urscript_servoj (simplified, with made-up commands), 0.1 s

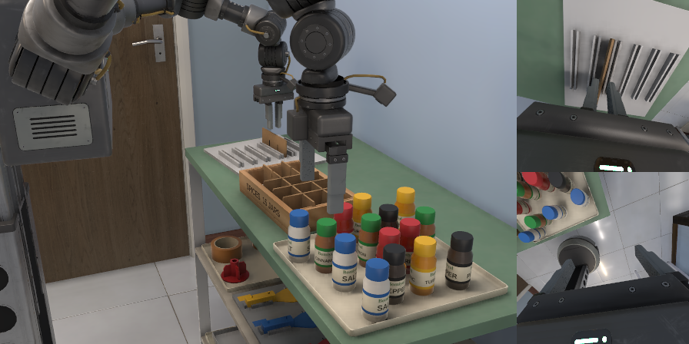R joints -30 132 21 122 -57 22 147, 419 -427 1052, 0 0 -100, 0 -100 0, 110. L joints 98 43 -125 70 -64 16 -137, 583 466 874, 0 0 -100, -97 -24 0, 16. Torso joints 737. Base. Camera 167 -1150 1375, 21 91 -36, 97 -23 -2
right: servoj([-0.5161, 2.3064, 0.3688, 2.1226, -1.0003, 0.3872, 2.5653])
right: rq_move(0)
left: servoj([1.7180, 0.7530, -2.1871, 1.2294, -1.1111, 0.2721, -2.3968])
left: rq_move(217)
set_torso([0.737])
set_base([0.000, 0.000, 0.0000])

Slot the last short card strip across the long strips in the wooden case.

left: servoj([1.7119, 0.7528, -2.1861, 1.2304, -1.1059, 0.2672, -2.3931])
set_base([0.000, 0.000, 0.0001])
